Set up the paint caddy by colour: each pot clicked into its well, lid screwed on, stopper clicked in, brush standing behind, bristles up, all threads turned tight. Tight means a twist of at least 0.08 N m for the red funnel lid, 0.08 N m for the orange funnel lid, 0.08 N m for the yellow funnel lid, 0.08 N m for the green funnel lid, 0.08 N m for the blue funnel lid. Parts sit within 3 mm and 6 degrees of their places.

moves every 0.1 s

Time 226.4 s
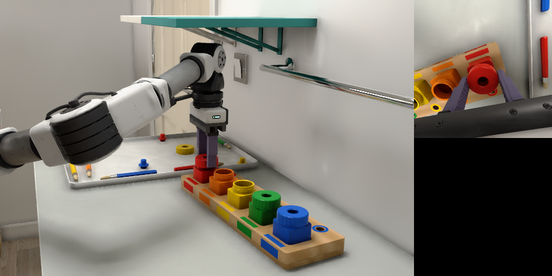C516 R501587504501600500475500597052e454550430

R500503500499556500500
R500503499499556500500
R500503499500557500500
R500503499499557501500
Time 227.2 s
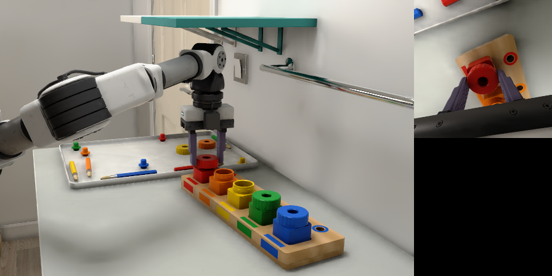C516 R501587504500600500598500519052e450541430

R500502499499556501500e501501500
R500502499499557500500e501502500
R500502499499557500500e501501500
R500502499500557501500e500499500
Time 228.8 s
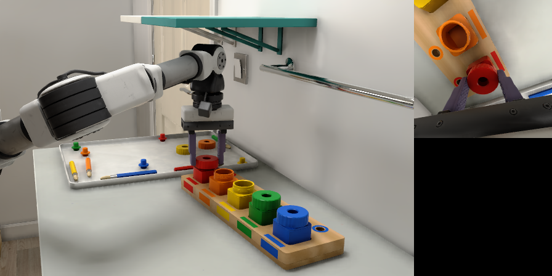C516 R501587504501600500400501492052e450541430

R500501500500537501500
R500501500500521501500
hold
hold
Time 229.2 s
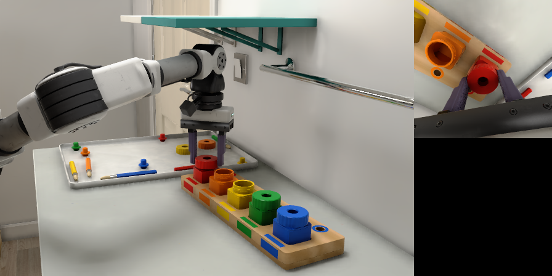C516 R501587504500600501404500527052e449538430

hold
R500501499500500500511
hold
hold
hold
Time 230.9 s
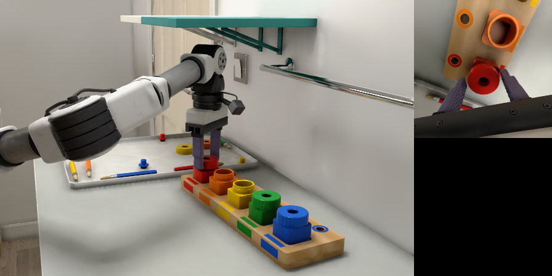C516 R501587504500600500459500409063e454550430

R500500500501447500500e499498500
R500499499500447500500
R500500500500446500500e500500500
R500500500500446500500e499498500
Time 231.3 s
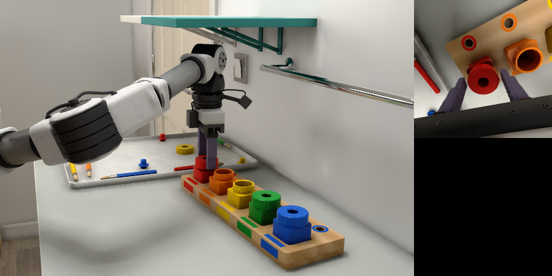C516 R501588504500600500536500407063e454550430

R500499500500446500500
R500500500501446500500e500500500
R500501500501446501500e499497500
R499499500500446500500
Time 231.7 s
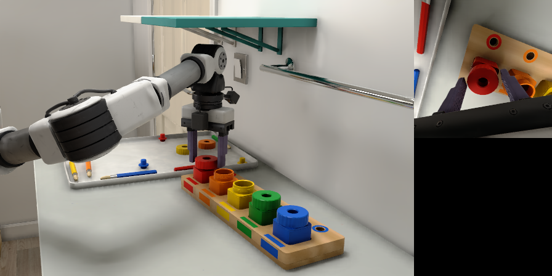C516 R501587504500600500591500459063e453550430

R500500500500451500500e501502500
R500501500500459500500e498494500
R500500500500473500486
R500500500500487500500
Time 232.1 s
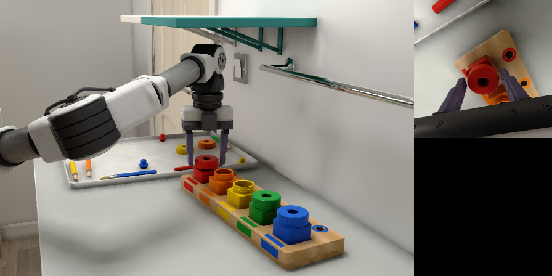C516 R501587504500600500599500517063e453549430

hold
hold
hold
hold
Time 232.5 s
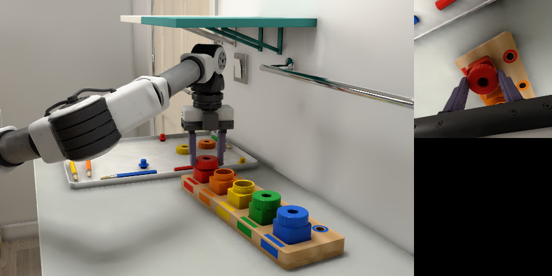C516 R501587504500600500598500520052e453549430

R500499500500508500500
R500500500500520500496
R500500500500533500500
R500500500500545500500
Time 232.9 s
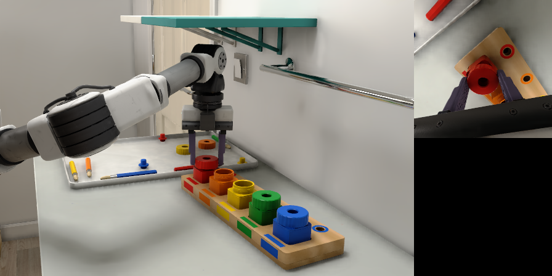C516 R501587504500600500600500494052e453547430

R500500500500552500500
R500500499500554500500
R500500499500554500500
R500500500499554500500e499497501
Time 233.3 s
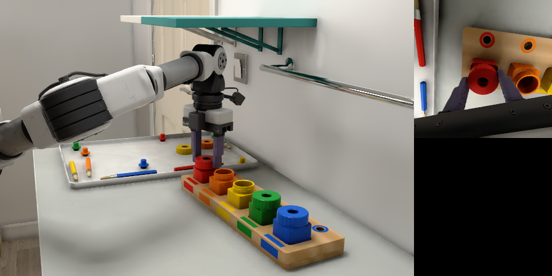C516 R501588504500600501567500426052e450541430

R500500500499553500500
R500500500499553500500e502503500
R500501500499554500500e501502500
R500501500499554500500
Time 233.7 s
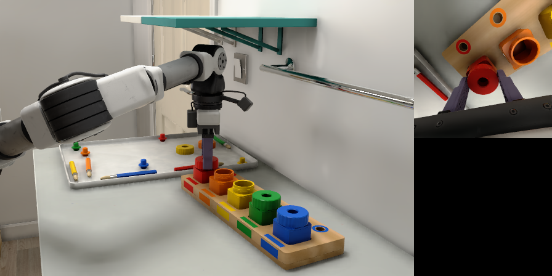C516 R501588504500600501496501400052e450542430

R500501500499554500500e500499501
R500501500499554500500
R500501500499554501500e503504501
R500501500499554501500e502503501
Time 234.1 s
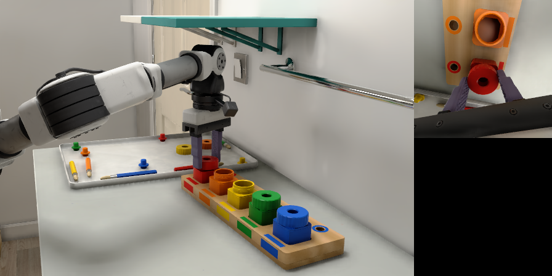C516 R501588504501600501426501433052e450541429

R500501500499554501500
R500501500499554501500e501500501
R500501500499549501500
R500501500500540501500e500497502
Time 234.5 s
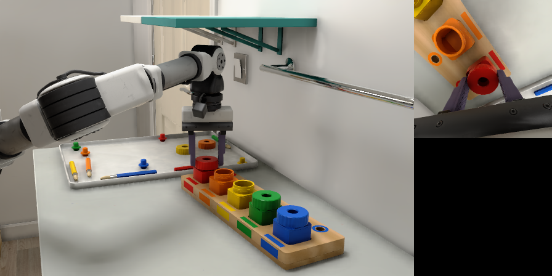C516 R501588504501600500400501502052e449541430

R500501500500528501500
R500501500500513501500
hold
R500501500500500501500
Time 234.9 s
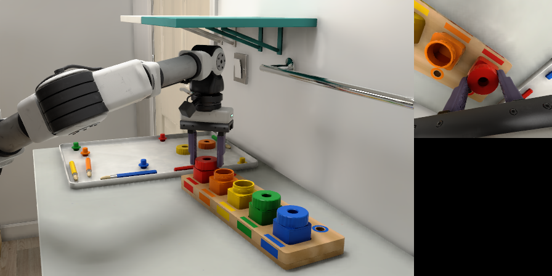C516 R501588504501600500404501527052e449539430

hold
R500501500500500501511
hold
hold
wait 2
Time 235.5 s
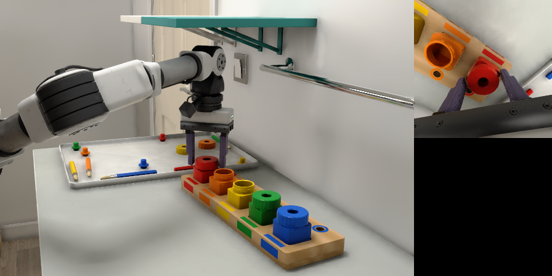C516 R501588504500600500404500527063e449539430

hold
R500500500500492500500
R500500500500479500500
R500500501500464500500
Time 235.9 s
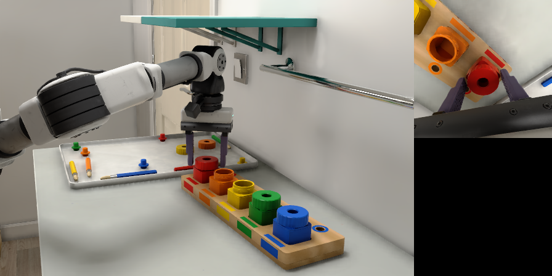C516 R501588503500600500400500507063e449540430

R500500501500452500500
R500500500500446500500
R500500500501444500500
R500500500501443501500
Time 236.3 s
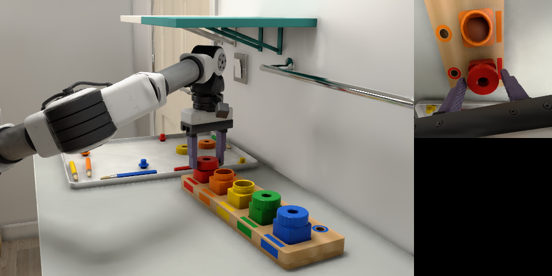C516 R501588504500600501424501435063e452546429

R500500500500443500500
R500500501500443500500
R500499500500443500500e501502501
R500500500500443500500
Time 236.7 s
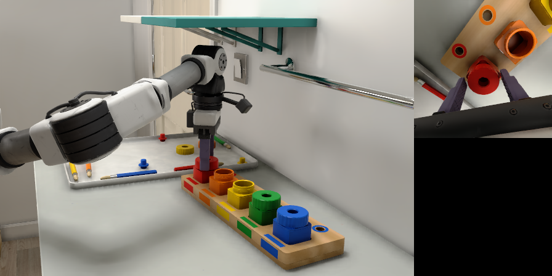C516 R501588504500600500497500400063e454551430

R500500500501443500500e500500500
R500500500501443500500e499497500
R500499500500443500500
R500500500500443500500e499497500
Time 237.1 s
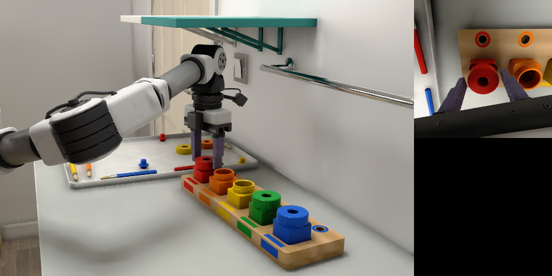C516 R501588504500600500572500431063e454551430

R500501500501443500500
R500499500501443500500e501504499
R500500500500443500500e500500500
R500500500500448500500e499495501
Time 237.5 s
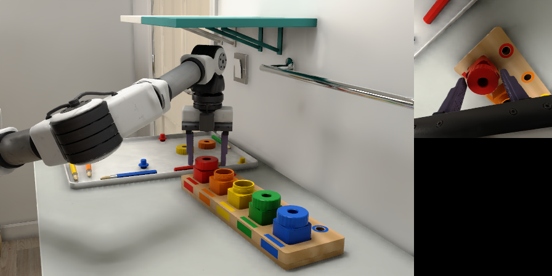C516 R501588504500600500600500506063e454551430

R500500500500457500500
R500500500500471500497
R500500500500486500496
hold
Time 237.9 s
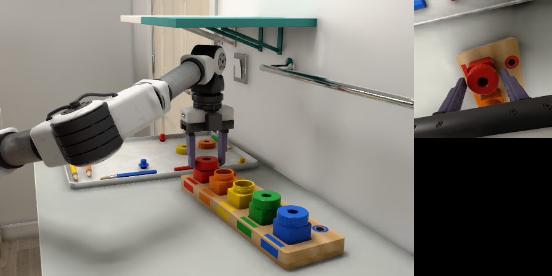C516 R501588504500600500592500540063e454551430

hold
hold
R500500500500500500497
hold
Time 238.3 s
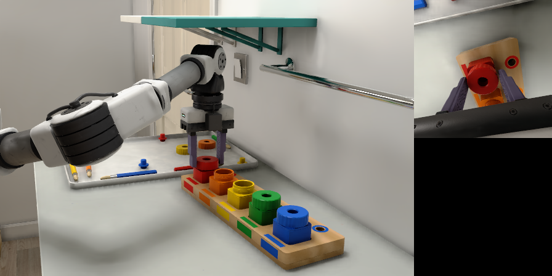C516 R501588504500600500592500540056e454551430

R500500500500500500497
hold
R500500500500500500497
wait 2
R500500500500508500500
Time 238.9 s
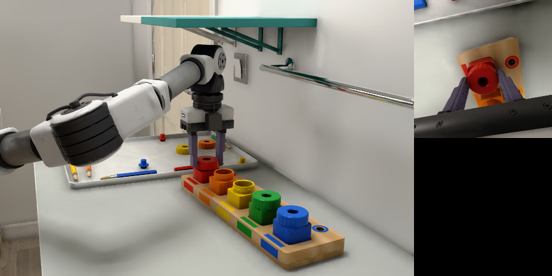C516 R501588504500600500592500539052e454551430

R500500500500520500500
R500500500500533500500
R500501500500545500500
R500501500500552500500
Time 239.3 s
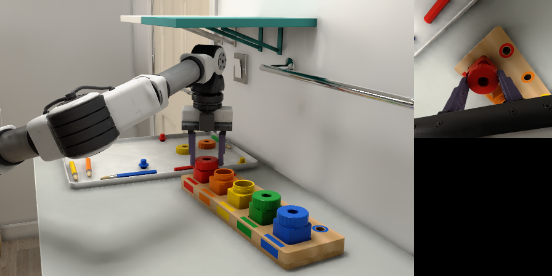C516 R501588504500600500599500487052e453548429

R500501500499554500500
R500501500499554500500
R500501499500554500500
R500501500500554500500e497495500
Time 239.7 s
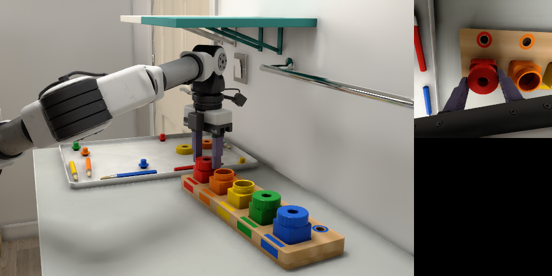C516 R501588504500600500561500421052e450542430

R500501500499554500500e500499501
R500501500499553500500e500500500
R500501500500553500500e501502499
R500501500499554500500
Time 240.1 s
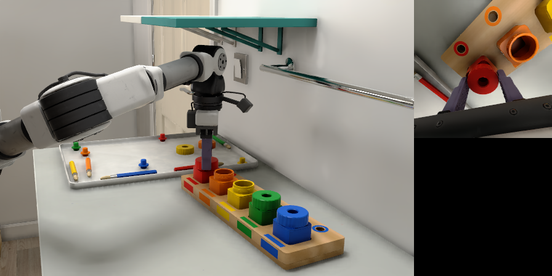C516 R501588504500600501487501401052e450542430

R500501500499554500500e500500500
R500501500499554500500e500502499
R500501500500554500500e501502500
R500501500499554500500e501502500
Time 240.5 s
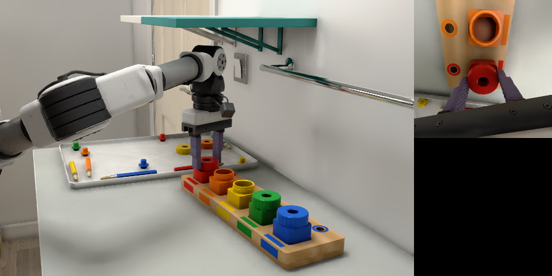C516 R501588504500600501421501439052e450542430

R500501500499554500500
R500501500500549500500e497493501
R500501500500541500508e501503500
R500501500500528501500
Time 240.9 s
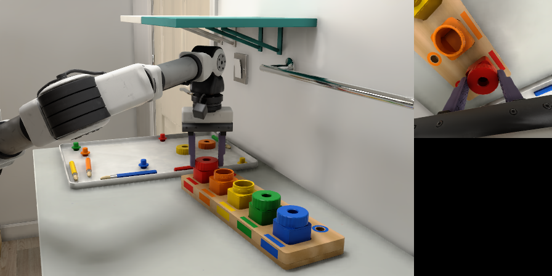C516 R501588504500600500400500499053e450541430

R500501500500514500500
hold
hold
hold
hold
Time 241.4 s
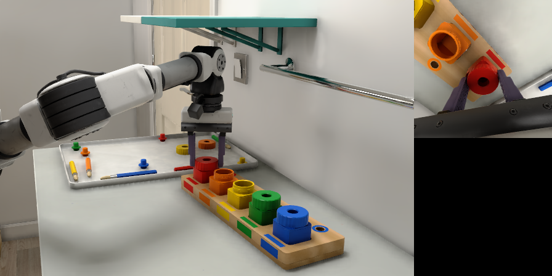C516 R501588504501600500400501506052e450541430

R500500500500501500511
hold
hold
hold
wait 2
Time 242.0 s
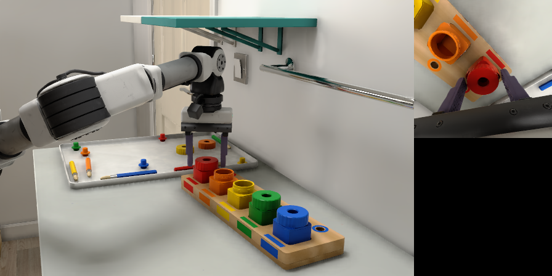C516 R501588504501600500400501507063e449541430

R500497503500497500500
R499493509500493500503
R497491522500482500500
R494492536499470500504
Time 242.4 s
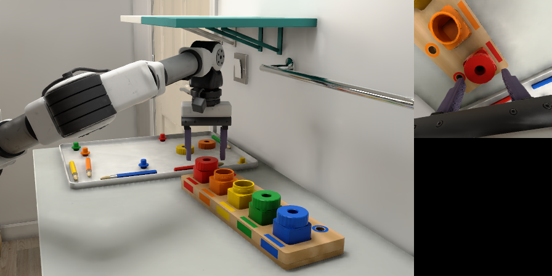C516 R500586510500600500401500488067e451541433

R491497549499460500500e523509533
R488502556500454500500
R485505558500451500500
R484506558500450500500
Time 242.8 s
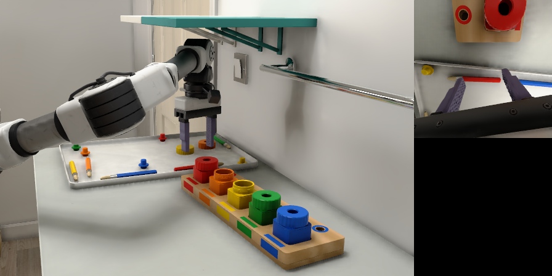C516 R494586533500600499430500429067e461545448

R483507558500450500503
R484509558500451500500
R486509558501451500500
R488509558501452500500
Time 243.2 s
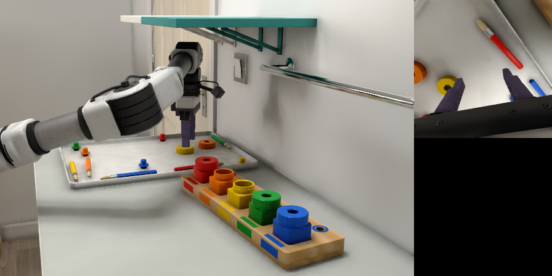C516 R488590558500600500495500400070e467549469

R491510556500456500500
R494510553500463500500
R497507540501474500500
R500504526501484499500
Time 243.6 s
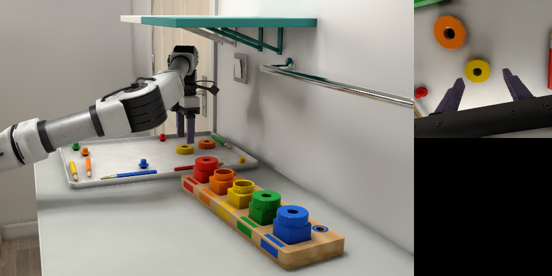C516 R485594577500600499541499409070e467553490

R501502512
hold
hold
R500500499500500500500
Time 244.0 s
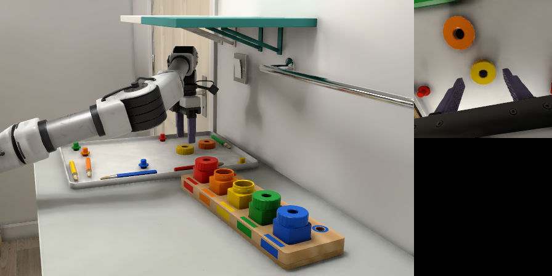C516 R485594579501600500545499411070e467553492

hold
hold
R500504500
R499508499501500501500
R499515499
